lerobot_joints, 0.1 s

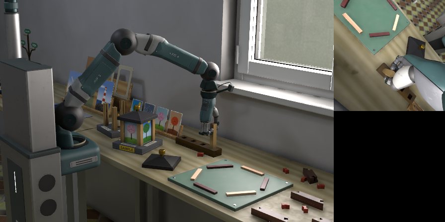R joints 23 32 85 64 150, 594 -227 109, 60 7 -80, -80 -9 -60, 12, tips 17 49 119, 23 74 97, 5 77 103. Torso joints 496. Base. Camera -761 -1630 710, 60 76 -26, 79 -62 1
{"j1.pos": 23.4, "j2.pos": 31.7, "j3.pos": 84.8, "j4.pos": 63.7, "j5.pos": 150.0, "grip.pos": 12, "thumb_x.pos": 17.4, "thumb_y.pos": 48.8, "thumb_z.pos": 118.9, "index_x.pos": 23.4, "index_y.pos": 74.1, "index_z.pos": 96.6, "middle_x.pos": 4.6, "middle_y.pos": 76.8, "middle_z.pos": 102.7, "t1.pos": 495.5, "forward.pos": 0.0, "left.pos": 0.0, "turn_left.pos": 0.0}

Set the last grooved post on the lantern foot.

{"j1.pos": 23.4, "j2.pos": 31.2, "j3.pos": 84.1, "j4.pos": 64.7, "j5.pos": 150.0, "grip.pos": 0, "thumb_x.pos": 18.4, "thumb_y.pos": 54.7, "thumb_z.pos": 115.9, "index_x.pos": 23.3, "index_y.pos": 73.2, "index_z.pos": 96.8, "middle_x.pos": 4.6, "middle_y.pos": 75.0, "middle_z.pos": 103.2, "t1.pos": 495.6, "forward.pos": 0.0, "left.pos": 0.0, "turn_left.pos": 0.0}
